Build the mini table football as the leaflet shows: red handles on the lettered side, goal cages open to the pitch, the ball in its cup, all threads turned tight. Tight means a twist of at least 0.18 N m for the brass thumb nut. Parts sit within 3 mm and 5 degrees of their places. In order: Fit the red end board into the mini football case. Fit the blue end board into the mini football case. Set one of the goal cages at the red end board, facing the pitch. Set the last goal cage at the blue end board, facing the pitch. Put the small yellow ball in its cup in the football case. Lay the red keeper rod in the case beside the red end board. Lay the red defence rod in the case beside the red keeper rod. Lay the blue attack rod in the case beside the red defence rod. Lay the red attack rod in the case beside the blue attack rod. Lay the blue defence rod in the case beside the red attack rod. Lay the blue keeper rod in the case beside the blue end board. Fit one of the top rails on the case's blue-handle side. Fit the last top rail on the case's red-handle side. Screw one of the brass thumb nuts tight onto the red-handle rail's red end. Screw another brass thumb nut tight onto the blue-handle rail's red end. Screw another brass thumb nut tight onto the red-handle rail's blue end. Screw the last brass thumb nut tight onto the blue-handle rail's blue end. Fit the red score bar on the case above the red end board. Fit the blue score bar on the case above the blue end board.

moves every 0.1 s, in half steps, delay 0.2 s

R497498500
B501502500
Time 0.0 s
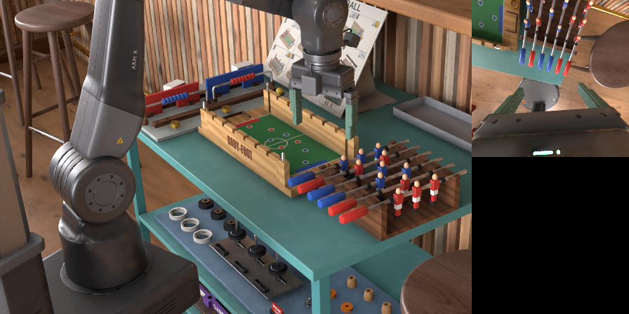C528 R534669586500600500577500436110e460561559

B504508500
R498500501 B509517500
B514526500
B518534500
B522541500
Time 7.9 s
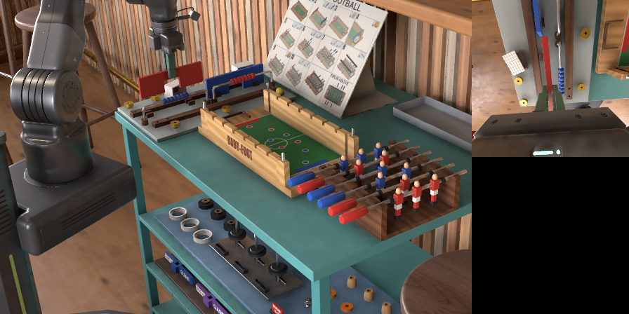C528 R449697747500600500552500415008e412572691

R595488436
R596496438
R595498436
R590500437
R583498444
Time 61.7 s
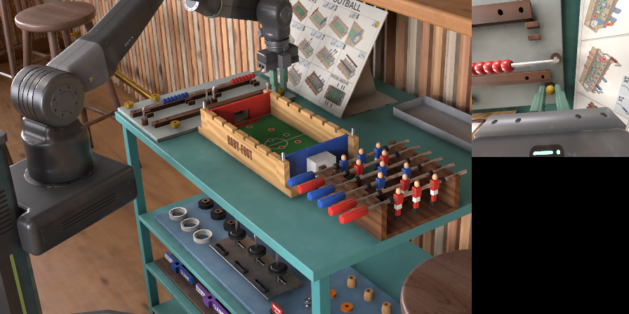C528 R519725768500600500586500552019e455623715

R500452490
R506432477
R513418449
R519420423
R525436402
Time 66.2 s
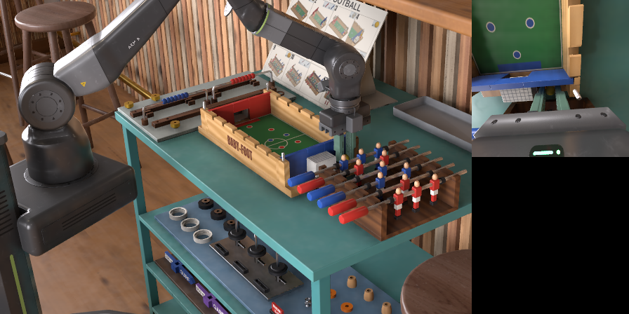C528 R552720650500600500585501552019e479603653

R497504500
R497504500
R497504500
R497504500
hold
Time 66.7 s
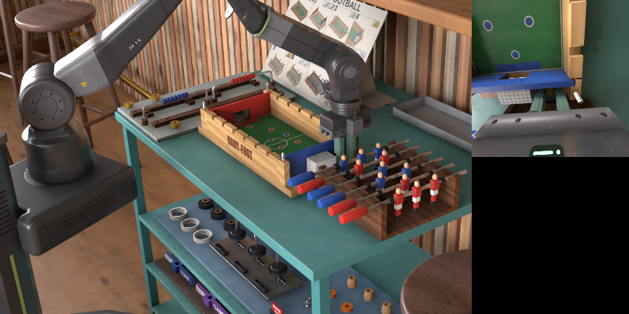C528 R552722650499600500585501552019e480604654

R497500500
hold
hold
R498500501500500500510
R498500501500500500506
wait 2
R500494500
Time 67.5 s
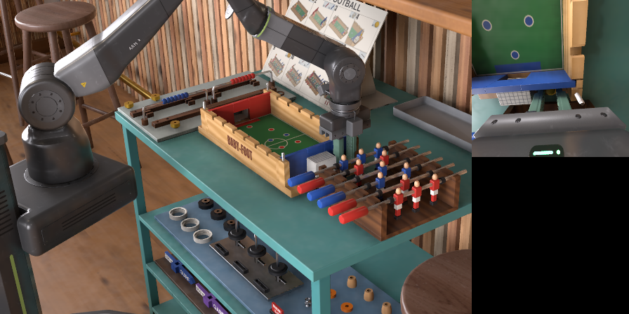C528 R552722650500600500585501552028e480604654

R499484498
R497464500
R497440500
R497422500
R499416498
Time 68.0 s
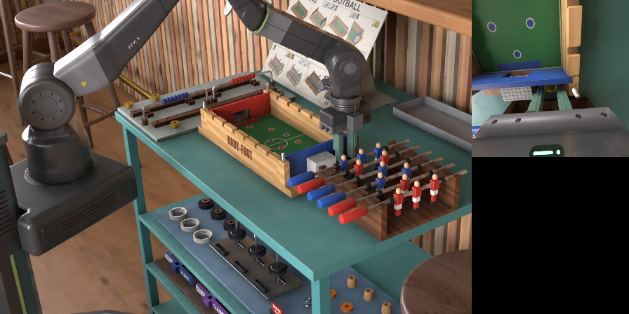C528 R552717650500600500585501552025e479603653

R503428491500510500500
R512452475500524500500
R523474452500546500500
R534488427500570500500
R545496410500588500500
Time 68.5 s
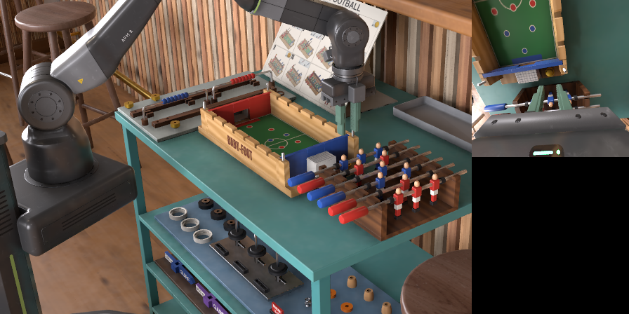C528 R554700646500600500591500541025e474595651

R550500404499596498500
R551500401499598498500
R551498401500600500500
R547498406500594500500
R541498415499584498500
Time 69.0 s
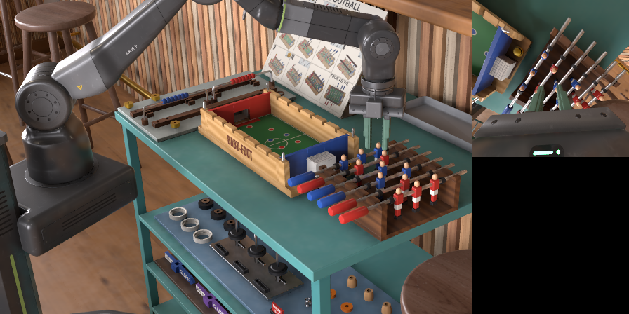C528 R569699619499600500587501451025e484608636

R532500434499566498500
R520504459499542498500
R509508481500520500500
R501512494
R497512500
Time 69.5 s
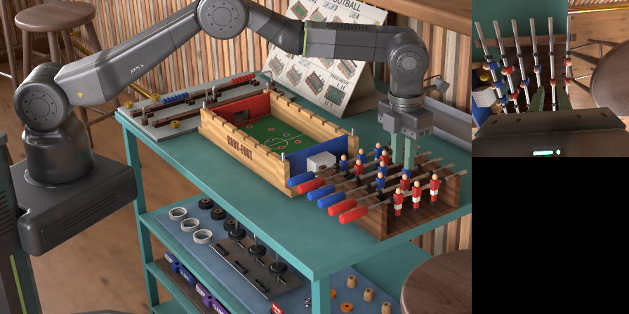C528 R577701604499600500551500414025e490620628

R496506501499500498500
R497498500
hold
hold
R499508498502498499500
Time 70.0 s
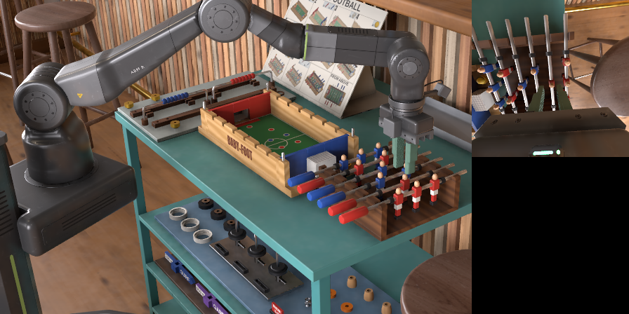C528 R577702604500600500551500414025e490621628

R502520496
R502534496
R500540500
R496534501
R497520500
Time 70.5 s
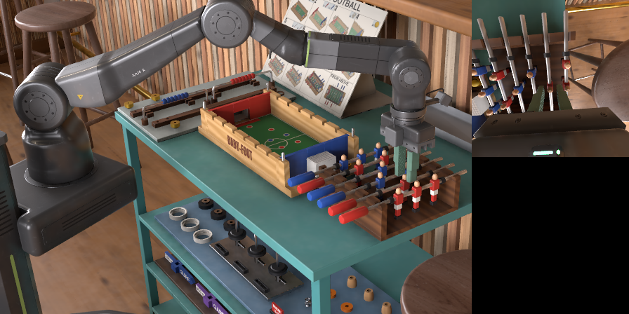C528 R577708603500600500551500414025e491623628

R497508500
R497502500500500500482
hold
hold
hold
hold
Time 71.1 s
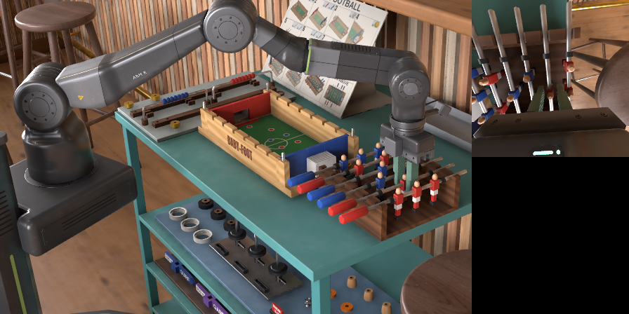C528 R577712603500600500551500414025e492626628

hold
hold
R498488501
R498474501
R496448501
R493428505
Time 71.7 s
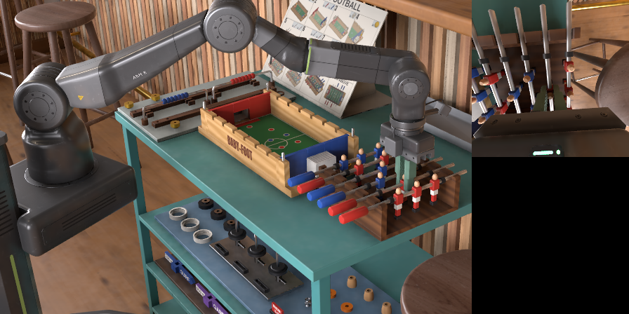C528 R577712603500600500551500414012e492626628

R482420520
R469430539
R451452563
R437474581
R429490594
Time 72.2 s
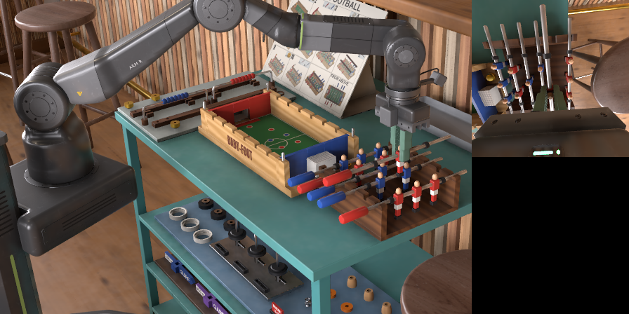C528 R574695608500600500551500414012e487613630

R427496595
R427498595
R427496595
R427496595
R427498595
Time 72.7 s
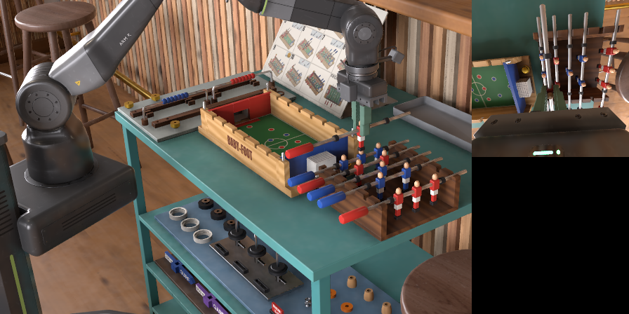C528 R554693634500600500551500414012e470590645

R427498595
R427498595
R427496595
R427496595
R428498596
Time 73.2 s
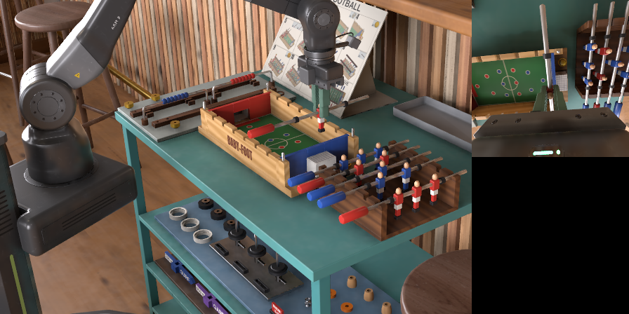C528 R537693657500600500551500414012e460582655

R427498595
R429498594
R427498595
R428504596
R429512594
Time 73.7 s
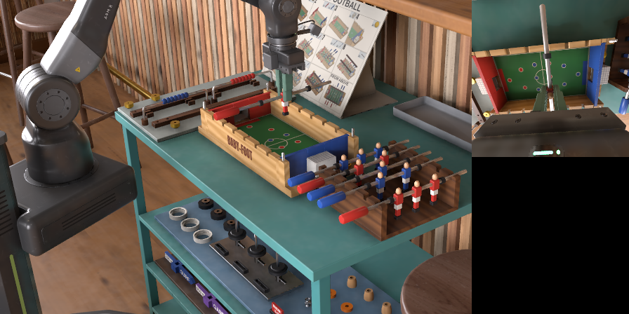C528 R518692683500600500551500414012e448576666

R433530586
R441546576
R457556554
R476556532
R489542512
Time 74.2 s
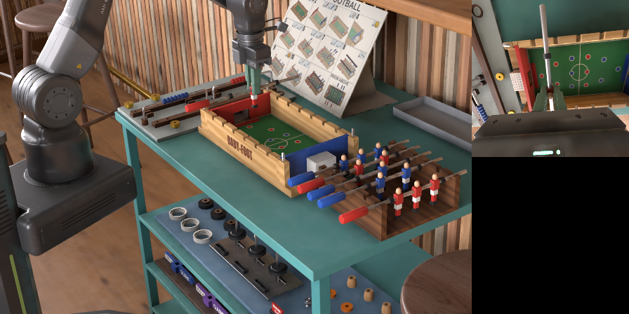C528 R500699707500600500551500414012e440576678

R496524501
R498508497
hold
R500498500
hold
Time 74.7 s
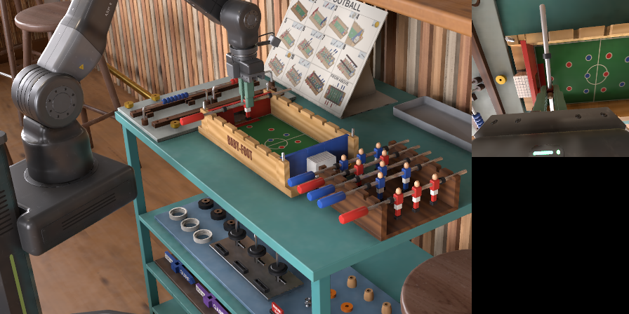C528 R497709711500600500551500414012e442580684

hold
R499498498
hold
R500500497
hold
R499498498
hold
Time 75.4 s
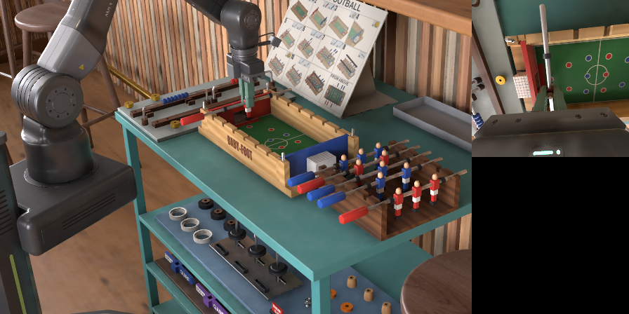C528 R497709711500600500551500414012e443580684

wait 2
R499500498498498501500
R498502497
R496504498
R497504500
R500504500
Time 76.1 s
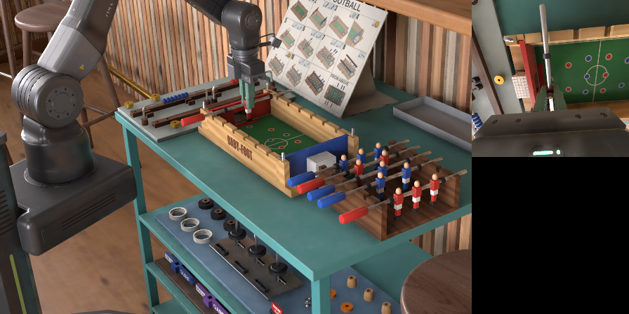C528 R497709711500600500552500415012e443581684

R499504498
R499504498
R497506500
R497508500
R499508498
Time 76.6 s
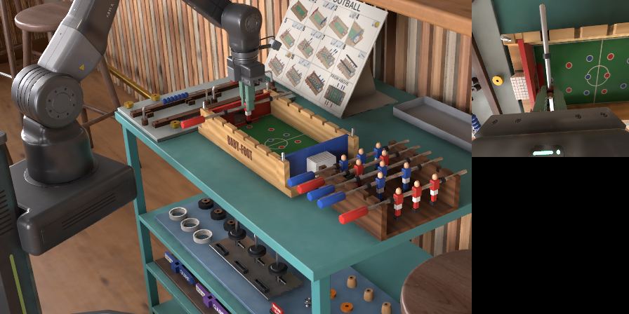C528 R497711711500600500552500415012e444581685

hold
hold
R497498500
hold
hold
hold
R499498498500500500511
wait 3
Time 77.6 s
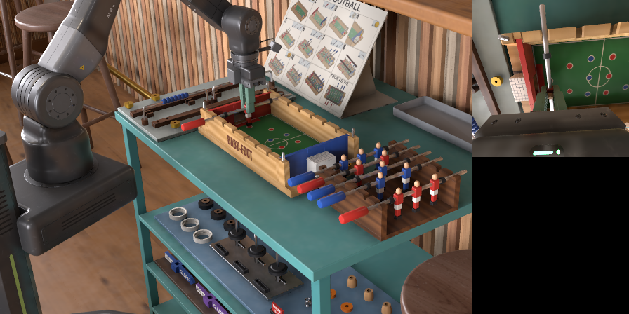C528 R497712711500600500552500415012e444582685

hold
hold
R497494500
R497484500
R499466498
R500446500
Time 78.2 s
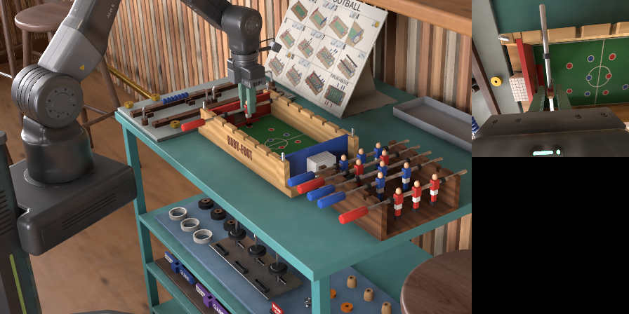C528 R497712711500600500552500415023e444582685

R499442498500500500503
R499456496
R509476484
R520490466
R536496443
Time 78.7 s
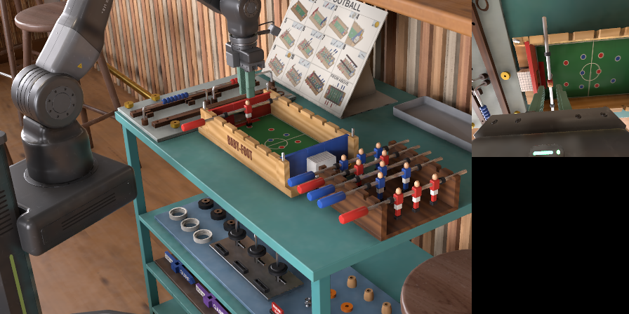C528 R497701710500600500552500415023e439577680

R550498421
R558500408
R562500403
R562498403
R561498402
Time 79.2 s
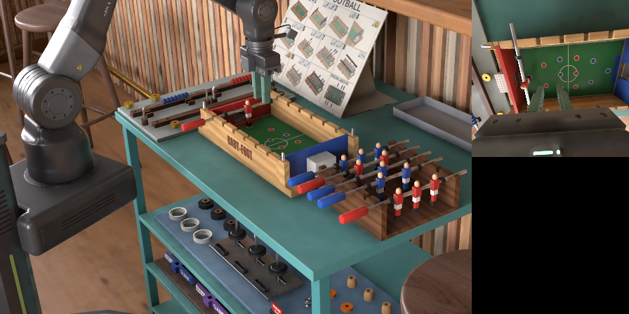C528 R508699694499600500552500415026e445577673

R562498403499502498500
R562498403
R562498403
R561500402
R560498404
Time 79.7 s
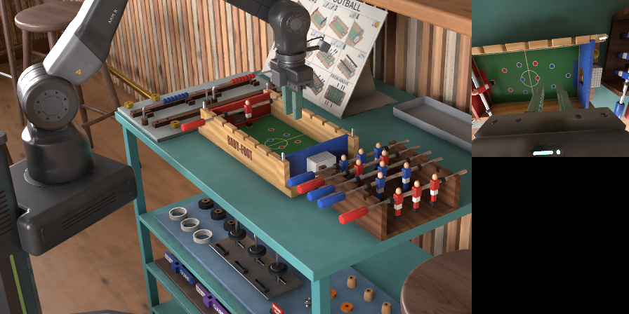C528 R527699665500600500551500414026e458581658

R560498404
R560498404
R559498403
R558498408
R552498417
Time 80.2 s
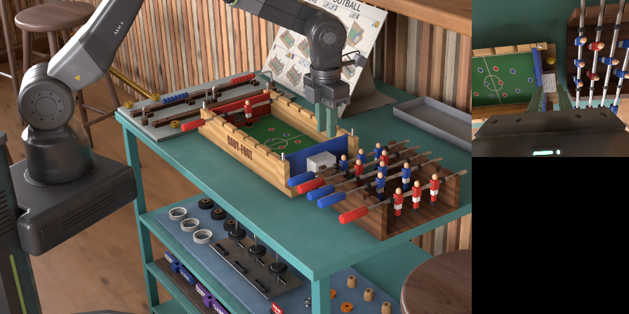C528 R545700639499600500551500414026e470589645

R540500435502502499500
R525504458
R511508480499500498500
R503512493
R497512500
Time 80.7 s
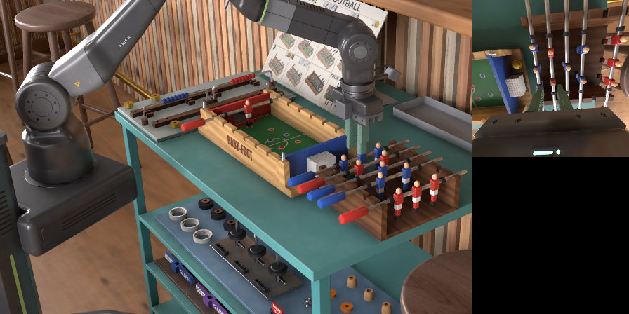C528 R555700623499600501551501414026e476596638

hold
hold
hold
hold
hold
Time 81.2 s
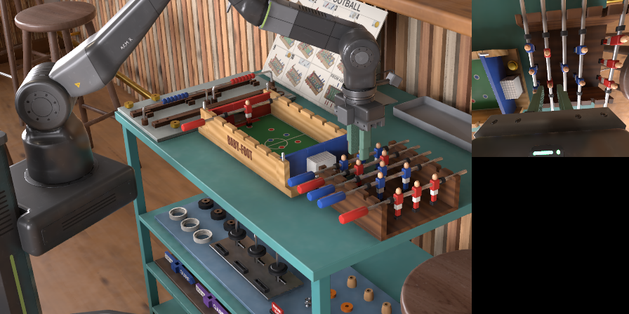C528 R556702622500600500551500414026e477597638

hold
R497498502
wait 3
R499506498
R499518498
R499532498
R497540500
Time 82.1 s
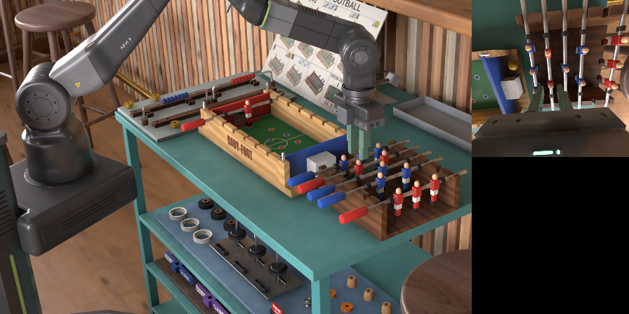C528 R556703622500600500551500414026e477598638

R496534501
R497522500
R497510500
R497504500500500500481
hold
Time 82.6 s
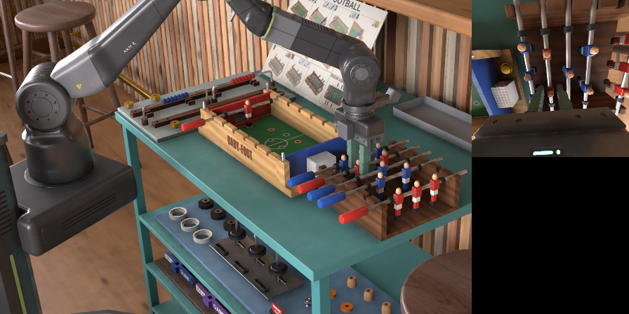C528 R556712622500600500551500414026e480602638

hold
hold
hold
hold
R497496500
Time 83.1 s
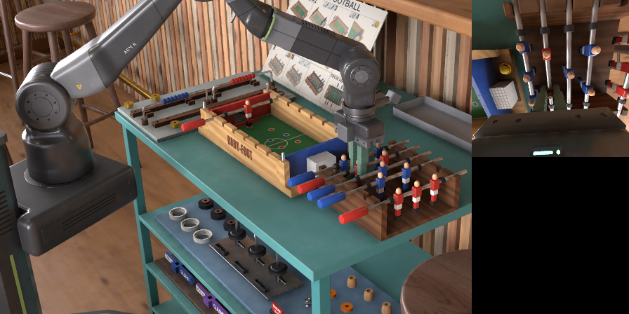C528 R556712622500600500551500414012e480602638

R497488500
R497474500
R497448500
R497428500
R498422501
R495430503
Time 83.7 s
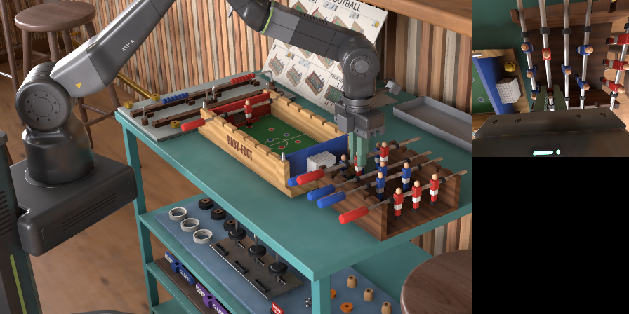C528 R556705622500600500551500414012e478599638

R484452519
R468476537
R449490560
R435496577
R427496588
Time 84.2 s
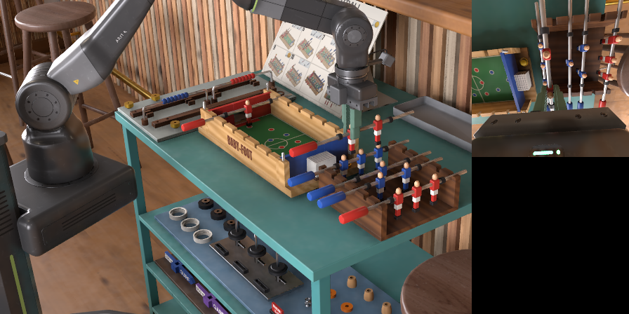C528 R551693627500600500551500414012e471591640

R425498592
R423498593
R423498593
R425496592
R424498590
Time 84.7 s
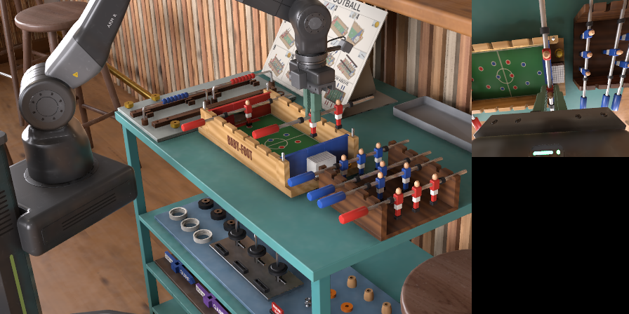C528 R530692654500600500551499414012e456578653

R422498591
R423498593
R425502592
R427512590
R429530584501498502500
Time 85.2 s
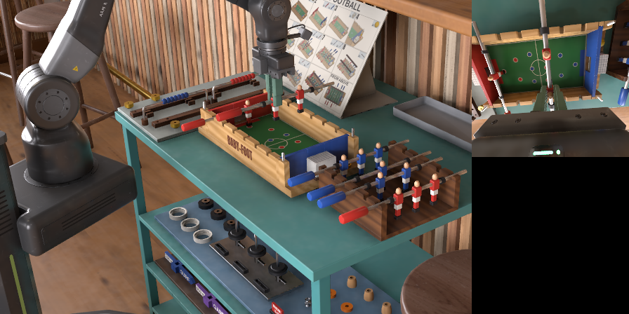C528 R512693676500600499551499414012e445573661

R437548574
R455558551
R475556530
R489542512502500499500
R497524502
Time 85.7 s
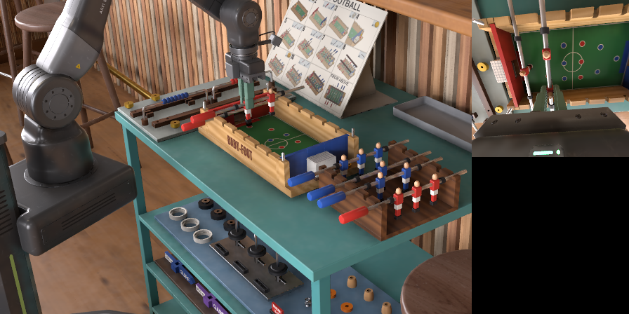C528 R496705696499600500552500414012e441575675

hold
hold
R499498498
hold
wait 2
R499498498
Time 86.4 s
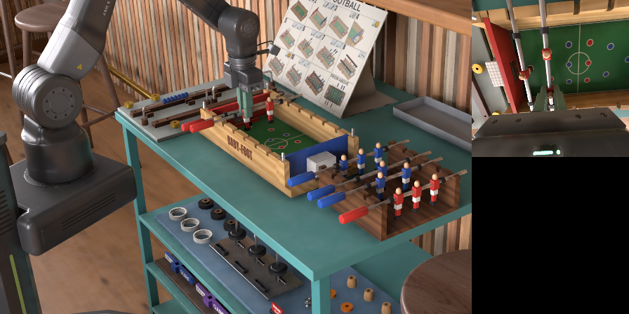C528 R496709696500600500552500414012e443577676

R500500497498500501500
R500502497
R499504498
R499504498
R499506498
R499506498
R497504500
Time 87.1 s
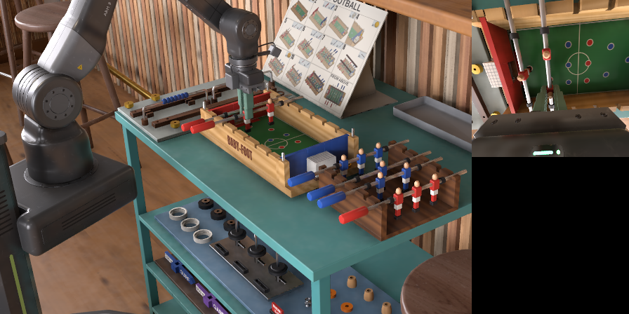C528 R496710696499600499552500414012e444577677

R497504500
R497508500
R499508498
hold
hold
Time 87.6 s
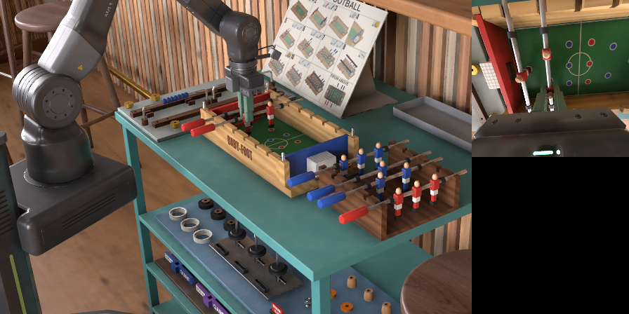C528 R496712696499600499552500414012e445578678

hold
hold
hold
hold
R499500498
hold
hold
R499500498500500500511
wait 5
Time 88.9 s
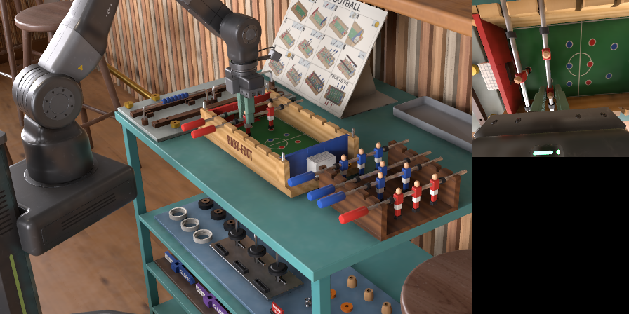C528 R496713695500600500552500415023e445579678

R497492500
R497482500
R499466498
R499446498
R499442498500500500503
R500454497500502500500
